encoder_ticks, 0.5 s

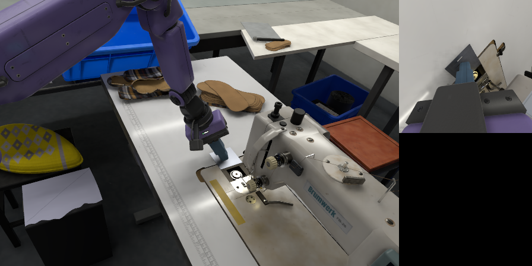R joints 46 -27 69 90 -91 26 45, 508 -341 113, 16 -52 -84, 32 -77 54, 0. Camera -45 -399 644, 74 17 -65, 30 -95 10
2576,1736,2835,3072,1017,2344,2558,0

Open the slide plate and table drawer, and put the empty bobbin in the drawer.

2644,1550,2744,3228,878,2418,2782,20
